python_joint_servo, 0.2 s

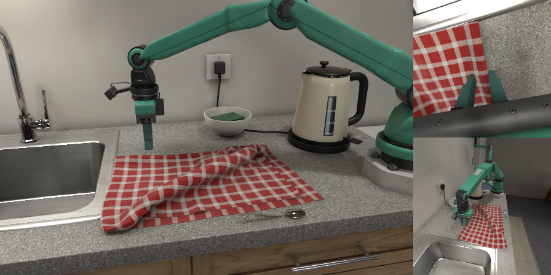R joints -26 57 55 68 162, 565 271 56, 0 0 -100, 69 -73 0, 24. Camera -6 842 400, 52 -76 -38, -83 -56 -1
arm.servo_j([-0.448, 0.999, 0.964, 1.181, 2.834])
arm.gripper.move(0.024)

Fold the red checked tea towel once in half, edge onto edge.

arm.servo_j([-0.448, 1.003, 0.957, 1.182, 2.853])
